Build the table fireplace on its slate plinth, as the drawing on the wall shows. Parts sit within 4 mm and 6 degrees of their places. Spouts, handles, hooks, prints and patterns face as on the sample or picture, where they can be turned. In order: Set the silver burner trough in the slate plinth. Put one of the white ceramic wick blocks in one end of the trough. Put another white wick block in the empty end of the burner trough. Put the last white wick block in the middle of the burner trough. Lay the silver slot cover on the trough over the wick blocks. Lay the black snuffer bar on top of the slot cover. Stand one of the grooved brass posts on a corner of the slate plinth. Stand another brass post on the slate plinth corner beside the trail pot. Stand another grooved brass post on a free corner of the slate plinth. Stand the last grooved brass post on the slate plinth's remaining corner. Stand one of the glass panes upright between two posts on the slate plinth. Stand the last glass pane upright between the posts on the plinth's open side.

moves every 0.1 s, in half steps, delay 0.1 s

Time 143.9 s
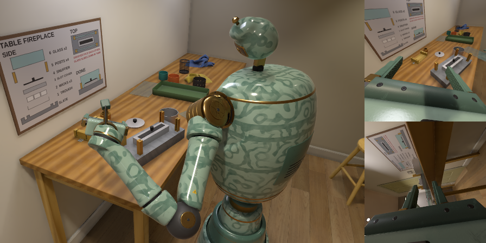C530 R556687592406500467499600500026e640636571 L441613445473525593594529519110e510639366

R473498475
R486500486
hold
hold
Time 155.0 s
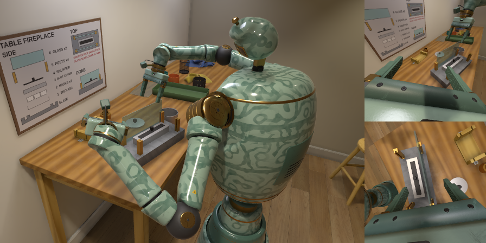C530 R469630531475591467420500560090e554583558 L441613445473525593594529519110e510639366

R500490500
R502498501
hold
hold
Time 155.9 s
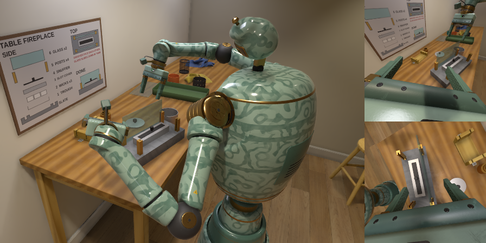C530 R469628530476591467419500559090e554580558 L442613445472525593594529520110e512639366

B499477522
B500472527
B500467531
B500462535
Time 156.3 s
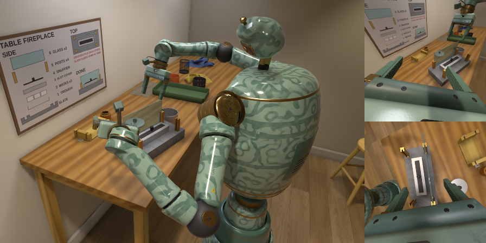C530 R472628529478591465416500554090e555580562 L451613442466525591592529526110e525639368

B500458539
B500455543
B500451547
B500447550
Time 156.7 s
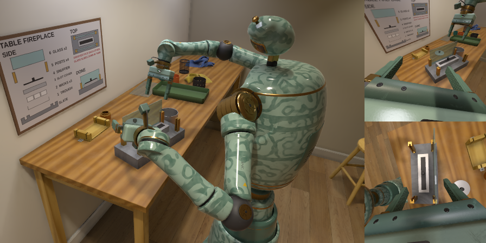C530 R478628528483591462409500542090e556580574 L469613439454525585588529539110e557639378

B500444553
B501442555
B501439558
B501437560
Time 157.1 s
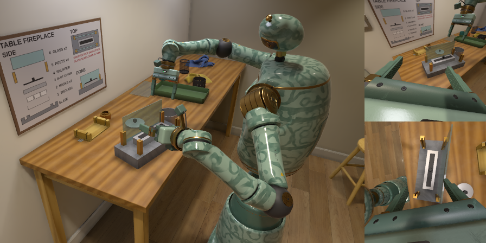C530 R485628528489591460404500528090e556580583 L489613439442525578581529551110e581639388

B501436560
B501435561
B501434563
B501434563
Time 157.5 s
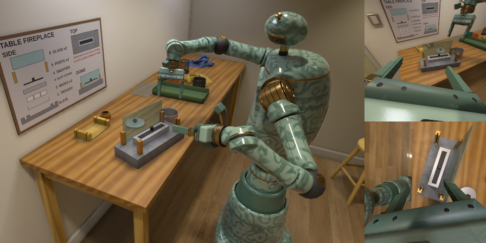C530 R495628529497591459400500507090e551580600 L517613443427525564568529567110e622639416

B501434562
B501434562
B501436561
B501438559
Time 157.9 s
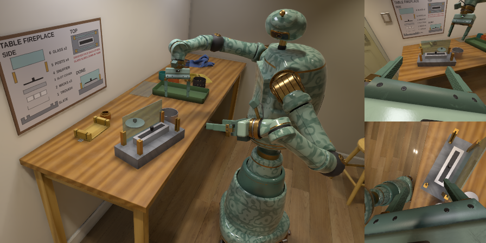C530 R503628532505591459401500488090e545580612 L542613452416525548554529579110e649639446

B501439557
B501441555
B501444553
B500447550
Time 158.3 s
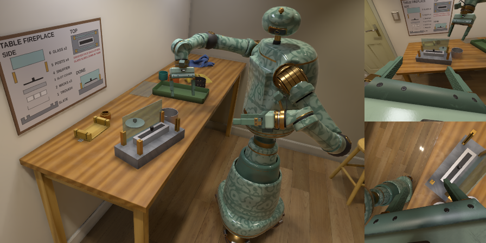C530 R510628537512591461404500471090e538580622 L562613464409525533540529587110e669639476

B500450547
B500454543
B500459540
B500463536
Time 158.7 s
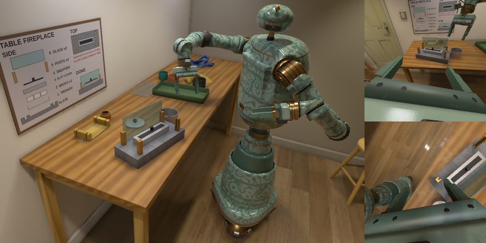C530 R514628540517591462409500459090e532580628 L575613475406525521528529591110e678639496

B500467531
B499471526
B499476522
B500482518
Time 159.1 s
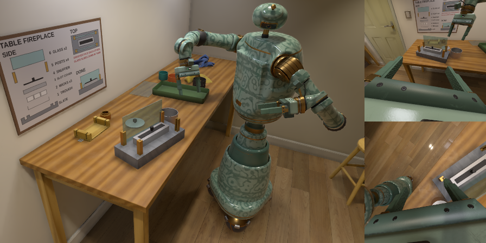C530 R517628544521591464413500450090e527580632 L584613484404525512519529594110e685639516

B500487513
B500492507
hold
hold
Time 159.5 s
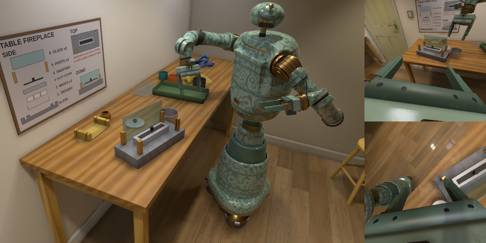C530 R518628545522591465415500447090e524580634 L588613488404525508515529595110e687639524

hold
hold
hold
R491498518500508500500
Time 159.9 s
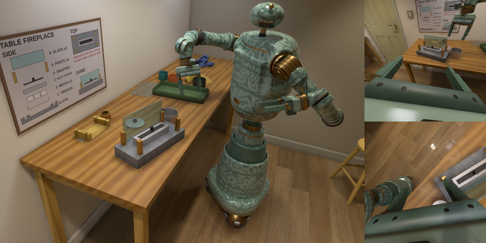C530 R518628545522591465415500447090e524580634 L588613488404525508515529595110e687639524

R480496537500516500500
R465496558498524499500
R455496573498530499500
R453498580498534499500
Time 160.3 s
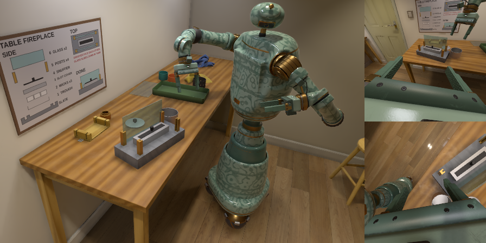C530 R513627554517591462409500459090e518579649 L588613488404525508515529595110e687639524

R452498582498536499500
R451498584500536500500
R449498585500536500500
R449498585499536497500
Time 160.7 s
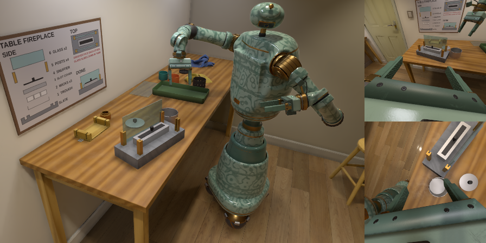C530 R503627570507590458402500483090e514578664 L588613488404525508515529595110e687639524

R449500585498536499500
R450500586500536500500
R450498586500536500500
R449498585500536500500
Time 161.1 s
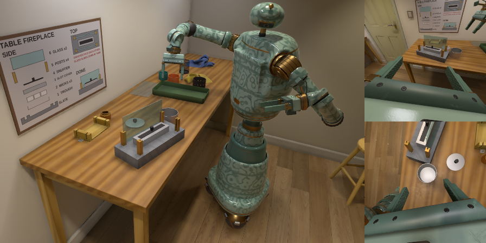C530 R492627589495590456401500511090e514578683 L588613488404525508515529595110e687639524

R449500585500536500500
R450500586500536500500
R450500588499536502500
R450498588499536502500
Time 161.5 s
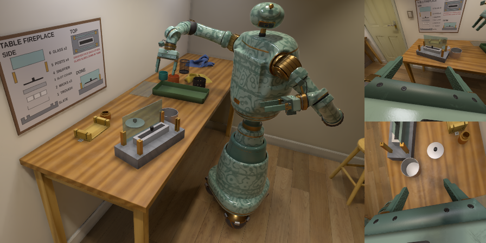C530 R480627609483589458407500538090e517579698 L588613488404525508515529595110e687639524

R448498587500536500500
R448500587500536500500
R450502588499538502500e522500538
R452502589499538502500
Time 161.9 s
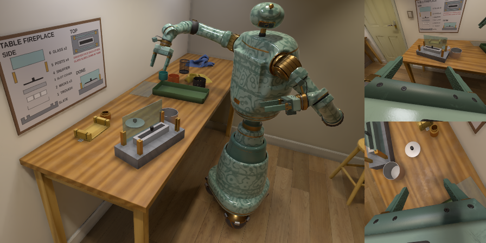C530 R467627631471589465424501565090e523580712 L588613488404525508515529595110e687639524

R452506589499536502500
R450514588499536502500
R450520586500536500500
R454530583500536500500
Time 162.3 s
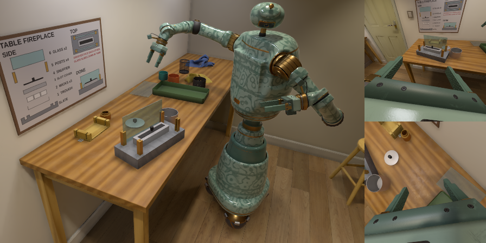C530 R457629650461588473445501584090e527583719 L588613489404525508515529595110e687639524

R457540580501536503500
R459552574501538503500
R464562568501538503500
R467572558501536503500
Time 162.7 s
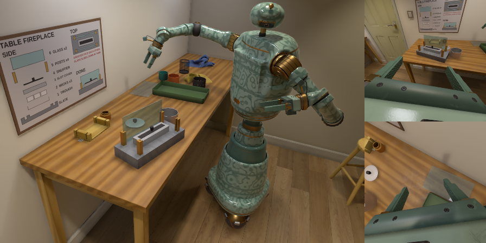C530 R447639668455588486471501596090e528588721 L588613489404525508515529595110e687639524

R473578550499536502500e494522493
R481586540499536502500e490526488
R486590531501536503500e484530479
R490592522501536503500
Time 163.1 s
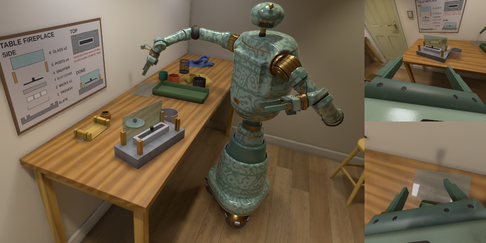C530 R442658678452588499499500600090e526594718 L588613489404525508515529595110e687639524

R492588514501534503500
R498578510501530503500
R500564504499524502500
R502548501499514502500
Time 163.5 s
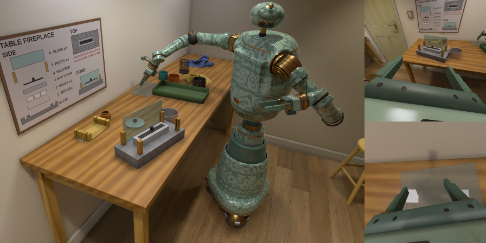C530 R440676682452587512523500597090e522602712 L588613488404525508515529595110e687639524

R502534501
R500518500
R501504498500500500500
hold
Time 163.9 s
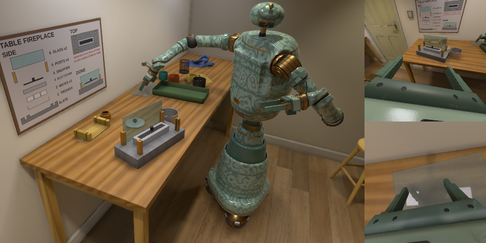C530 R440683682452586513527500596090e522604710 L588613489404525508515529595110e687639524

hold
R502508501
R502518501501500498500
R502518501
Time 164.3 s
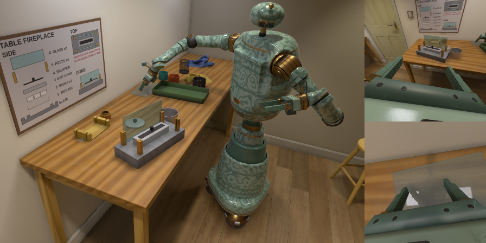C530 R440683682452587514527500596090e522604710 L588613488404525508515529595110e687639524

R499514497
R491510484500502500500
R486510469
R481510459500502500500
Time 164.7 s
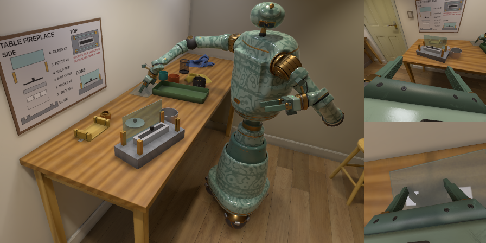C530 R439686679452587514528500596090e520607705 L588613489404525508515529595110e687639524

R481510454
R482510452
R481510448
R482510446501498498500
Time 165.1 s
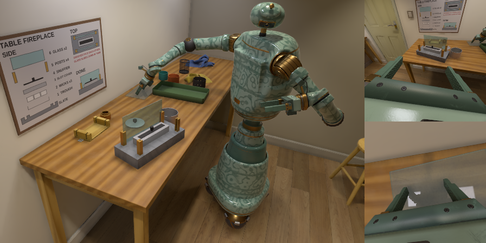C530 R435686669452586515529500596090e516609695 L588613488404525508515529595110e687639524

R484510445501496498500
R489510444500494500500
R491510443500492500500
R494510442501488498500
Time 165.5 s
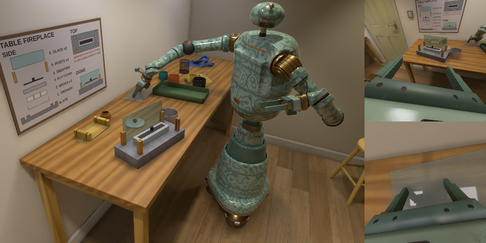C530 R432686659452586514527500596090e515610686 L588613488404525508515529595110e687639524

R497510441501486498500
R501510441501484498500
R506510440501480498500
R511510442501478498500
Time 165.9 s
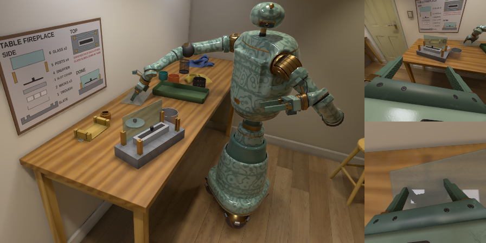C530 R431686644451587508515500599090e514612676 L588613488404525508515529595110e687639524

R515510444501476498500
R518510447500474500500
R521510450500474500500
R521510455501474498500e498496495
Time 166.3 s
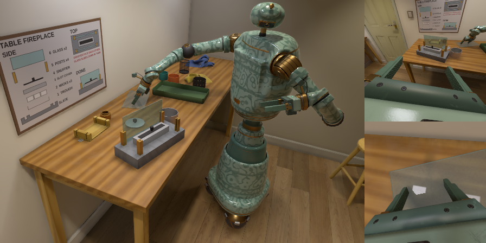C530 R434686632449586499497500600090e514612675 L588613488404525508515529595110e687639524

R524510458501472498500
R529510464501472498500
R530510471501472498500
R531510475501472496500
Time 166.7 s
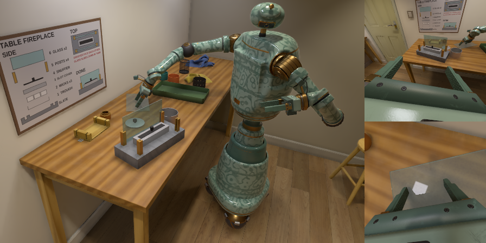C530 R438686624450586490480500598090e513610676 L588613488404525508515529595110e687639524

R531510480501474496500
R534510483501474496500
R537510488501472496500
R536510494502472494500
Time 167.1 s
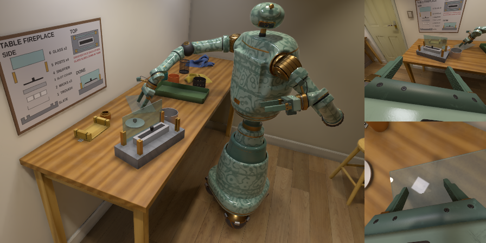C530 R445686619455587480458500591090e514609681 L588613488404525508515529595110e687639524

R537512497502472494500
R540510500504474495500
R544510504504474495500
R542512507504474495500
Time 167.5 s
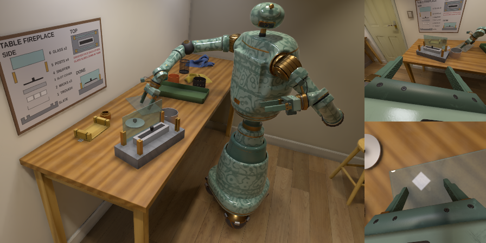C530 R452686618461588473443500582090e514608685 L588613488404525508515529595110e687639524

R538510508504476495500
R524510505503486497500
hold
hold
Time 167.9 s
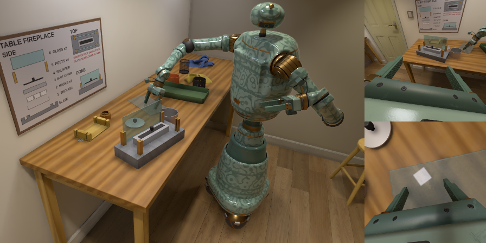C530 R459686619467589469431500572090e515607690 L588613489404525508515529595110e687639524

R517510506503488497500
R533510510503478497500
R544510513503474497500
R551510511504474495500
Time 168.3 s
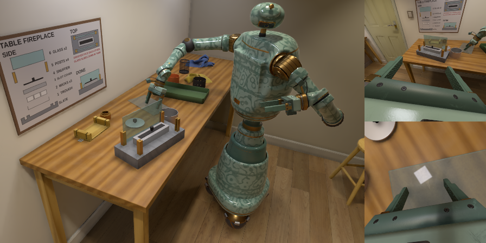C530 R463686619470590467425500566090e515607692 L588613488404525508515529595110e687639524

R557510507506474496500
R562510504506474496500
R565510499506480496500
R565510492506486496500
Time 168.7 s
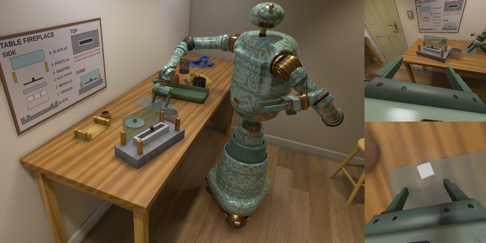C530 R475686620479591465414500551090e516605698 L588613488404525508515529595110e687639524

R564510488506494496500
R563510481506500496500e495494485
R562510477506502496500
R560510476506502496500
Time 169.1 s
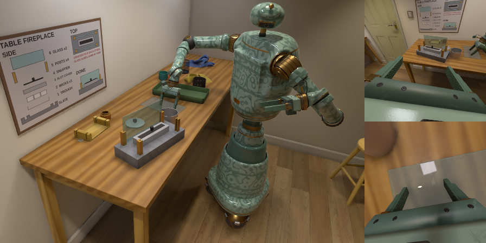C530 R488686617482593467411500546090e516603698 L588613489404525508515529595110e687639524

R559510473506504496500
R557510473506506496500
R558510471506504496500
R558508471506504496500
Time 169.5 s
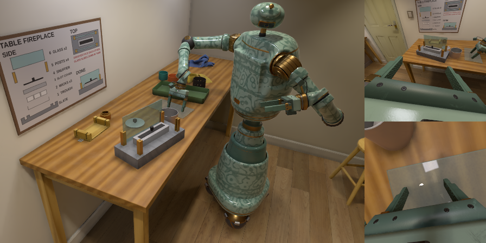C530 R500686611483594471413500549090e515604692 L588613489404525508515529595110e687639524

R558508471506506496500
R556508470506506496500
R556508470506506496500
R557508468506506496500
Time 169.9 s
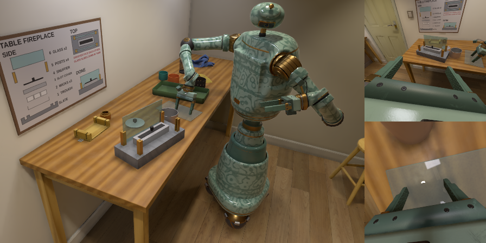C530 R514686604485596476415500553090e513605681 L588613489404525508515529595110e687639524

R557508468506508496500e498506444
R555508467504508495500
R553508467503508497500
R554508465501510498500
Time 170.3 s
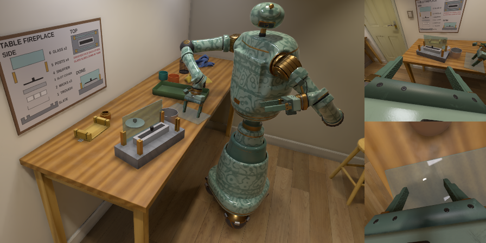C530 R526686596486597481419500558090e513607669 L588613488404525508515529595110e687639524

R552508464500510500500
R552508464500510500500
R549508467500512500500
R544508468500512500500
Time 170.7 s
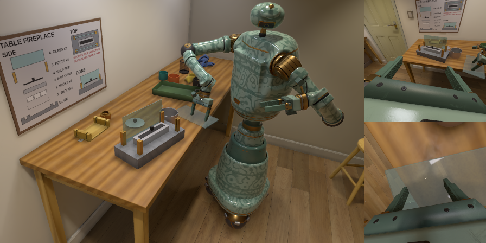C530 R536686589484597482423500564090e514609660 L588613489404525508515529595110e687639524

R538508472501510498500
R530508477501506498500
R518508487500504500500
hold
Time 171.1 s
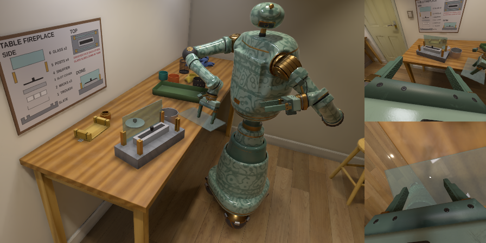C530 R544687582483597483428500570090e518611650 L588613488404525508515529595110e687639524

hold
hold
R499488502
R499470502
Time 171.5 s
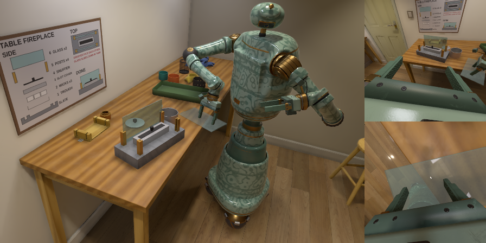C530 R545686582483597483429500570090e518611650 L588613488404525508515529595110e687639524

R499454502495500496500
R499446504491504490500
R492440510487508484500
R483438517480508480500
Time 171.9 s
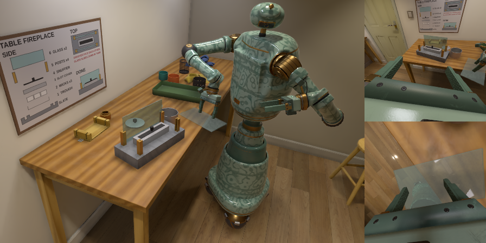C530 R544676583487597479430507571090e516607653 L588613488404525508515529595110e687639524

R475442527476510478500
R467448537474510477500
R463456542472510477500
R460464545472512477500e516512622
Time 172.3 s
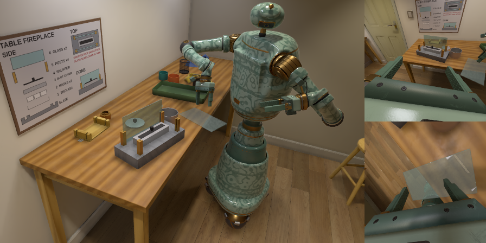C530 R537662590503591459440534572090e513608682 L588613488404525508515529595110e687639524

R456472548474512479500
R454476549474510479500
R453478551472510479500
R451480550472510479500
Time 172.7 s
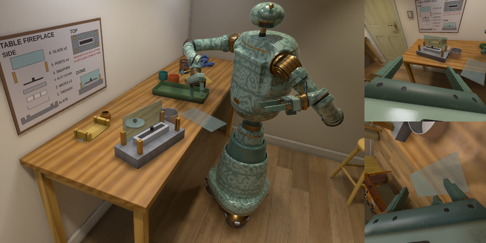C530 R527656601512579440454558567090e521610706 L588613488404525508515529595110e687639524

R451484550471510481500
R451486550470510482500
R450488552470512482500
R450488552470512482500
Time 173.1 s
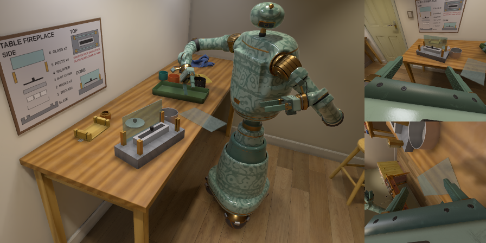C530 R516653613517562423468577555090e532612723 L588613488404525508515529595110e687639524

R450488552470510482500
R449488551470510484500
R449488551468510484500
R450488552468510484500
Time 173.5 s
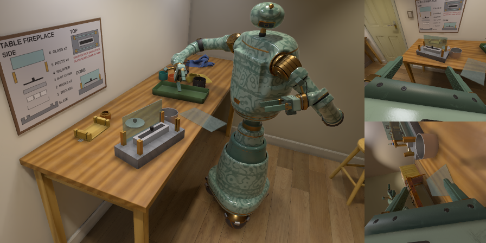C530 R506651623516543411481590540090e538614729 L588613488404525508515529595110e687639524

R448486553469512486500
R448486553468512488500
R450486552468510488500
R454488549470510489500
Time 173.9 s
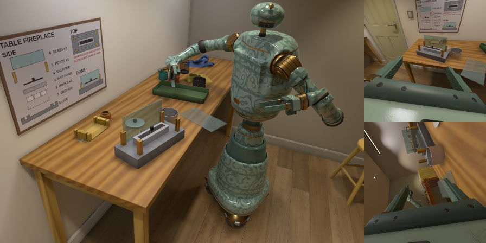C530 R494648635511518402493598518090e543617732 L588613489404525508515529595110e687639524

R461490541473508492500
R470492529481506495500
R484496515491504496500
R496498505
